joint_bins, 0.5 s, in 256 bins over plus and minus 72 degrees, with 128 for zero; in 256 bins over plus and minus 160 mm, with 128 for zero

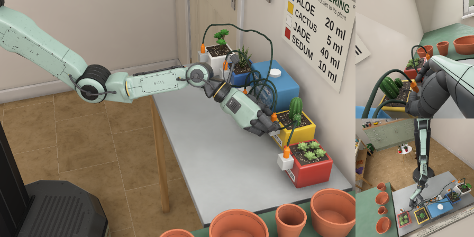R joints 4 44 62 -28 -48 97, 948 -116 93, 78 22 -58, 27 -96 0, 18, tips 22 31 128, 23 82 130, 8 53 90, -13 49 80. Torso joints 532. Camera 792 -1160 907, -10 79 -61, 99 9 -5

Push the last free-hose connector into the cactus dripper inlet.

128 127 132 129 126 126 32 128 129 129 129 127 129 128 128 128 128 128 128 128
